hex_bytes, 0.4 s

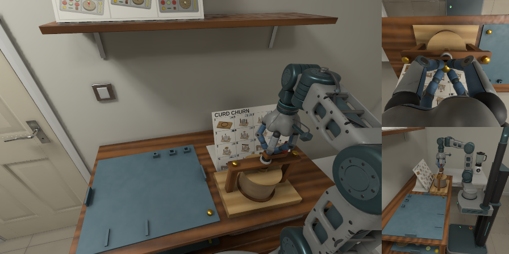R 289 434 435, 0 100 0, -84 0 55, 15, tips 0 -16 156, 17 0 157, 0 19 157, -17 0 157. Base. Head -13 38. Camera 706, 0 62 79, 100 0 0

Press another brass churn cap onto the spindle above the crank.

7FF80083B800800800FEE80080080080080D80D80080080080080D80D800800800800800
